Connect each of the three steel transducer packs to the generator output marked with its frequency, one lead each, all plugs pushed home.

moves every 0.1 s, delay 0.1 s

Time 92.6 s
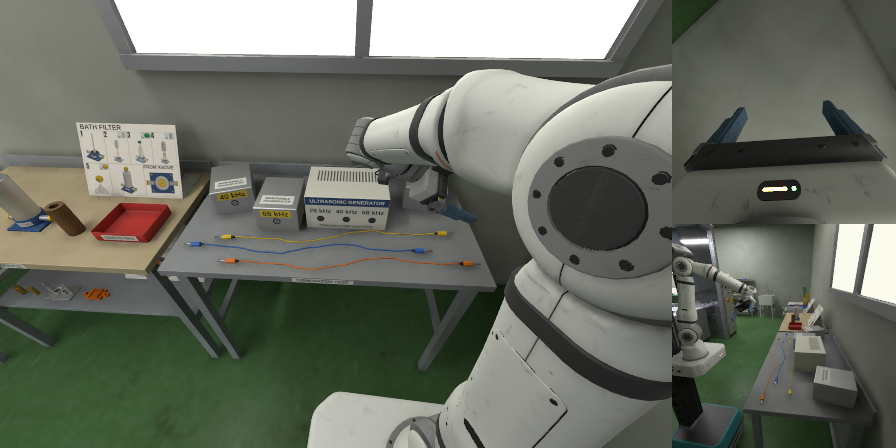C543 R567579357590543499521459589110e537517274

hold
R500502500
R500507500e500507500
R500514500e500515500
R500520500e500521500
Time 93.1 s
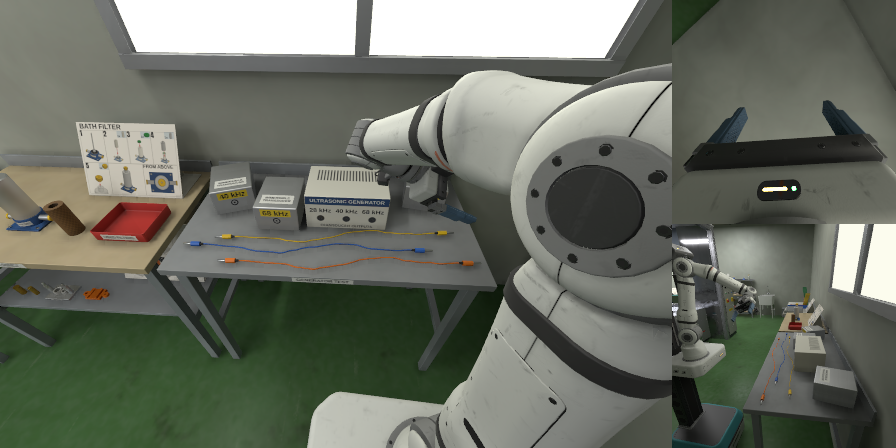C543 R567579357590543499521459589110e537516275

R500524500e500522501
R500527500e500522502
R500524500e500522501
R500521500e500522500
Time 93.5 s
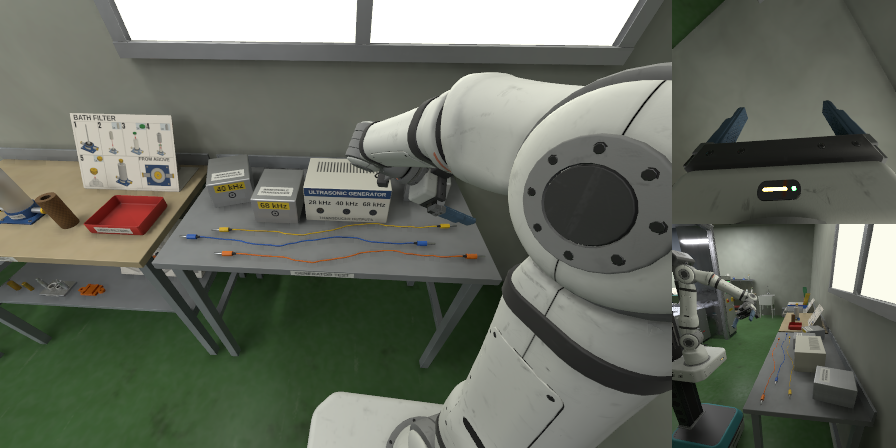C543 R567581357590543499521459589110e536516275

R500522500e500522500
R500522500e500522500
R500521500e500522499
R500521499e500522499
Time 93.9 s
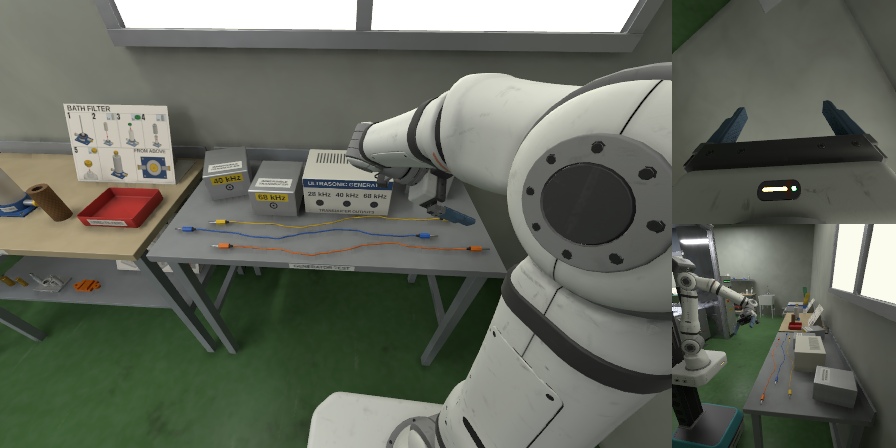C543 R567580357590543499521459589110e536516275

R500521499e500522500
R500521500e500522500
R500521500e500522500
R500518500e500522499
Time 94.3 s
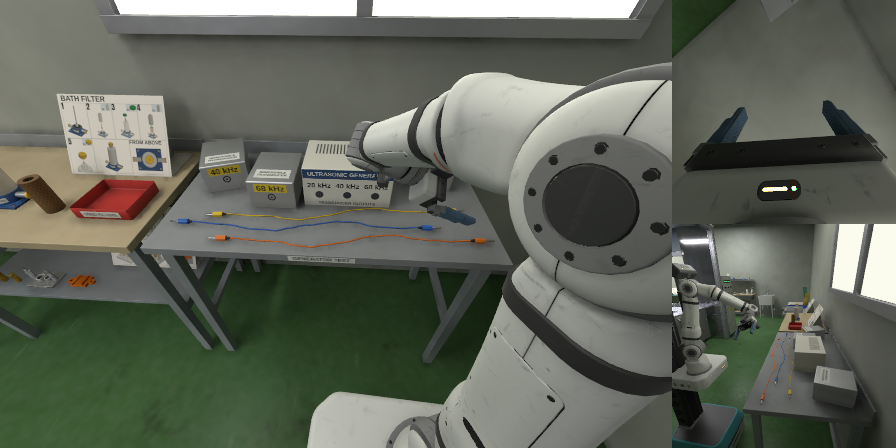C543 R567580356590543499521459589110e536516275

R500512500e501518498
R500505500e501510498
hold
hold
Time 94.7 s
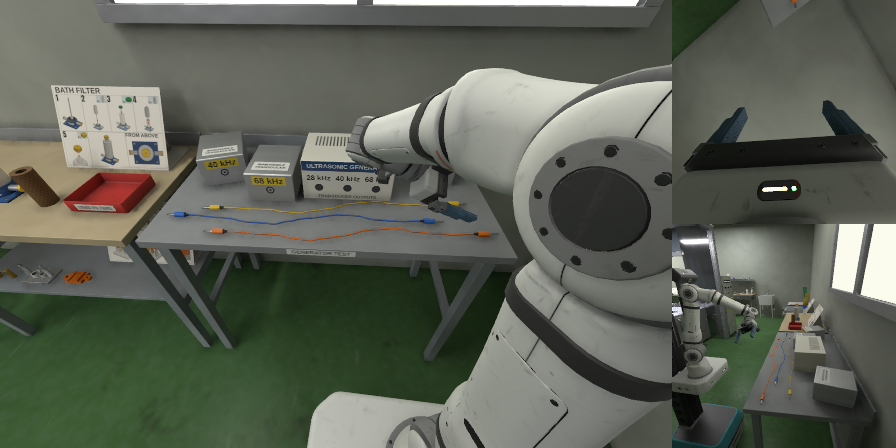C543 R567578356590543499521459589110e537517274

hold
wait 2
B505500503
B514500508
B524500516
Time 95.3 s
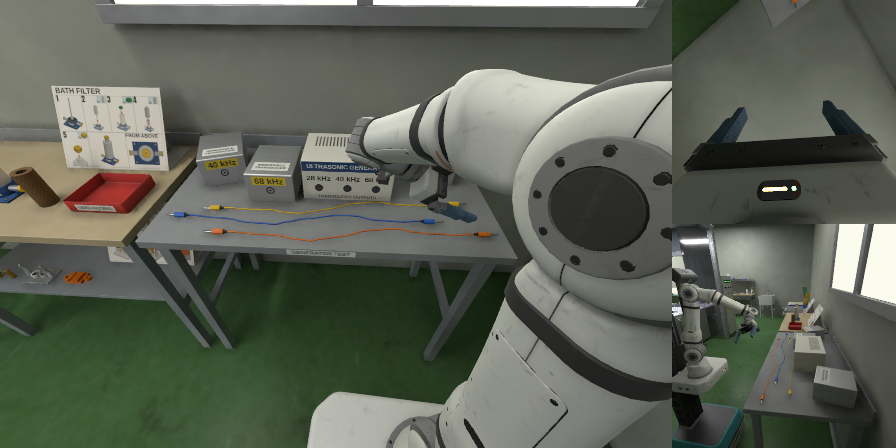C543 R567578357590543499521459589110e537517275

B532501525
B540501532
B547502537
R499501502 B551502541
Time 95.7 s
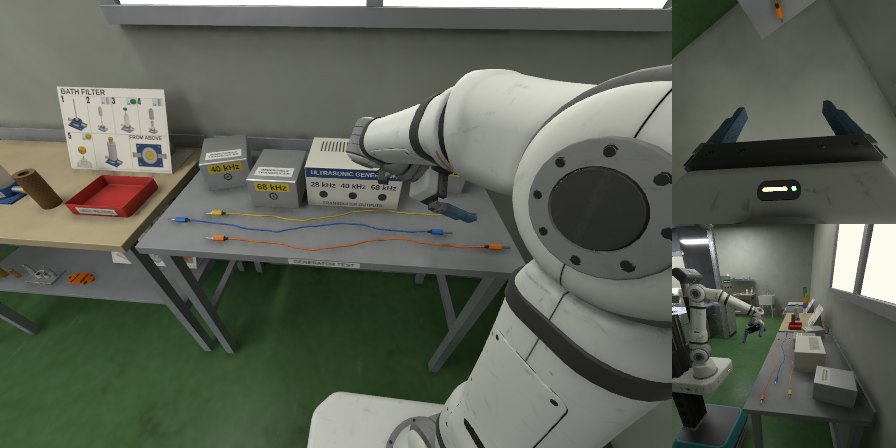C543 R567578357590543499521459589110e537517275

B552503544
B551503543
B547504539
B541504534
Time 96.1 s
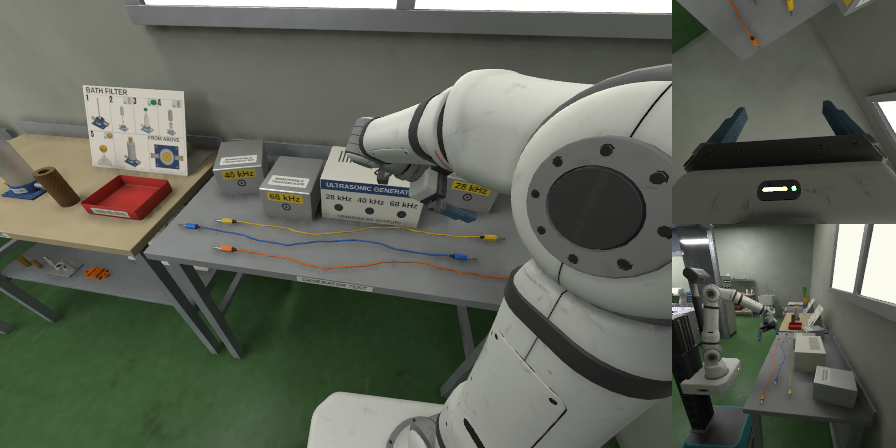C543 R567579357590543499521459589110e537517275

B534505526
B526506515
R500500500 B515506504
hold
